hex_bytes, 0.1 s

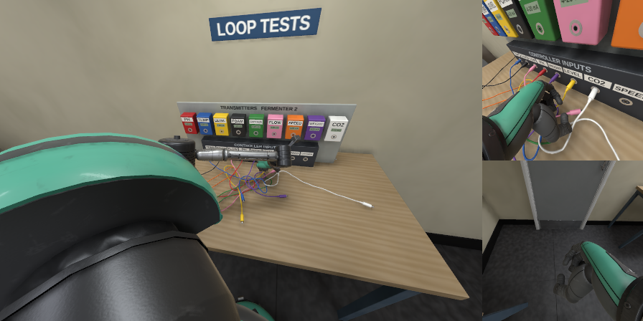R 563 381 -172, 13 89 44, 80 17 -58, 10, tips 18 29 106, 18 65 108, 7 43 74, -10 40 66, -22 39 59. L 111 514 556, 27 93 26, 69 0 -72, 10, tips 18 -30 106, 18 -65 108, 6 -43 74, -10 -40 66, -22 -39 60. Base. Head 51 37. Camera 558, -4 64 77, 100 6 0

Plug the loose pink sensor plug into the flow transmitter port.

800800800800800800E578008008008008008008008008008008008008008008008047E580C800800800EC67FB7E57F7801828801800800800800800800800800800800800800800800
